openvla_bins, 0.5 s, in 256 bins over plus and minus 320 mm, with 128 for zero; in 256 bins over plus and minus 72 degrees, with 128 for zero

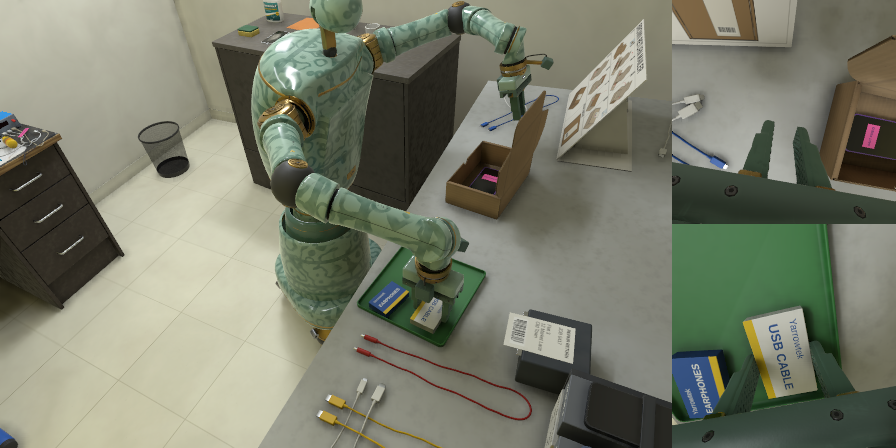R 202 180 961, 12 73 67, 81 32 -49, 54. L 526 -317 1302, 32 80 51, -60 58 -55, 22. Base. Camera 814, -11 -74 -66

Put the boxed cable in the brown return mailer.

131 119 129 128 128 128 105 128 128 128 128 128 128 52 128 128 128
